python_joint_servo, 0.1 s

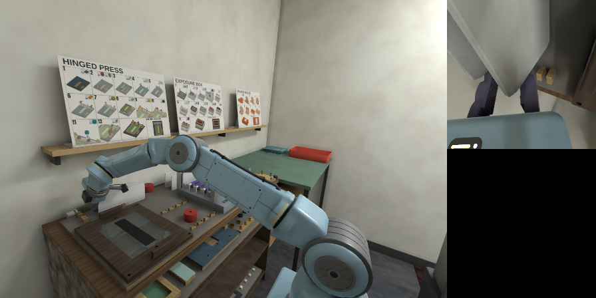R joints -4 64 18 52 -45 43 -71, 839 125 855, 53 0 -85, -85 1 -53, 28. Torso joints 458. Base. Camera 61 429 1254, 54 -81 -21, -82 -57 6
arm.servo_j([-0.065, 1.118, 0.308, 0.903, -0.788, 0.754, -1.245])
arm.gripper.move(0.028)
torso.move(0.458)
base.move(0.000, 0.000, 0.000)

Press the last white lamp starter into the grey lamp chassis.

arm.servo_j([-0.039, 1.108, 0.314, 0.927, -0.783, 0.736, -1.254])
